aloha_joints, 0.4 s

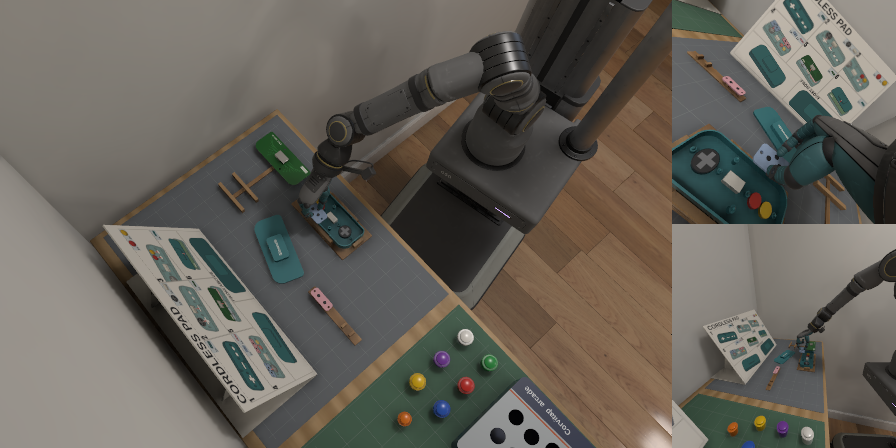R joints 7 22 -34 116 74 32 -84, 458 -212 75, 2 8 -100, 98 -19 1, 8, tips 13 25 104, 13 53 105, 6 37 53. Torso joints 519. Base. Camera 861 117 1275, -31 -21 -93, -61 79 3
[0.126, 0.391, -0.589, 2.018, 1.290, 0.556, -1.469, 0.10, 0.013, 0.025, 0.104, 0.013, 0.053, 0.105, 0.006, 0.037, 0.053, 0.519, 0.000, 0.000, 0.000]

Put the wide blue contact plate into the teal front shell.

[0.051, 0.268, -0.512, 2.232, 1.438, 0.423, -1.566, 0.00, 0.013, 0.035, 0.101, 0.014, 0.043, 0.102, 0.006, 0.037, 0.053, 0.519, 0.000, 0.000, 0.000]
